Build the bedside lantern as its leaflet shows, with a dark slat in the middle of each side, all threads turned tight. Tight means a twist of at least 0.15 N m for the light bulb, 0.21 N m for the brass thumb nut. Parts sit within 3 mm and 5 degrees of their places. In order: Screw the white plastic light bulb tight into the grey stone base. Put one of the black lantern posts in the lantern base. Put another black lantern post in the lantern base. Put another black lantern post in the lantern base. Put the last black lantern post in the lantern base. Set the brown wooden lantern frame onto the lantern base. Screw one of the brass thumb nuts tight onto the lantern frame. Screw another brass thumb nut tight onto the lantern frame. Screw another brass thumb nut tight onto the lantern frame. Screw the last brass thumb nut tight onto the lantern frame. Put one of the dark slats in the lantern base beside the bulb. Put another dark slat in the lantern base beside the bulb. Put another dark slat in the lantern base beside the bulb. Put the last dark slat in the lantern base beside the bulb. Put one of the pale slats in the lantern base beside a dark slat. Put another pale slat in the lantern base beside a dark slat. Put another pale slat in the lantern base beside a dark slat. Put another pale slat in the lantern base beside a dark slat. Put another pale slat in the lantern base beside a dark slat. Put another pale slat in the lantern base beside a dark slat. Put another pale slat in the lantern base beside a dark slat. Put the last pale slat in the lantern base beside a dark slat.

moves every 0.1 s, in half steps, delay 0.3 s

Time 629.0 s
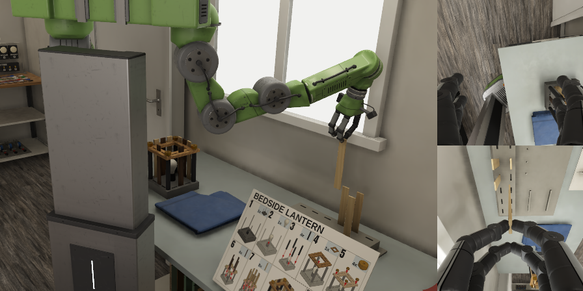C520 R599602596485597521423503436000t518494646i518508646m482505645r482496645e536564565 L363617690500600500585500553126t518574647i518426647m482426647r482574647e378582620

R429498605
R424498599e466510543
R420498595498500501500e463508540
R414498590e463512537
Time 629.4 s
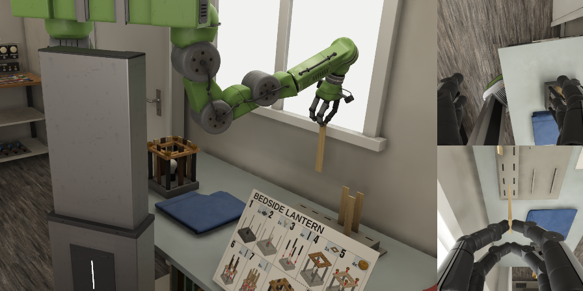C520 R585599619485597521423502436000t518494646i518508646m482505645r482496645e529565574 L363617691500600500585500553126t518574647i518426647m482426647r482574647e378582620

R408498587e461512534
R404498582e459512530
R399498576
R395498569
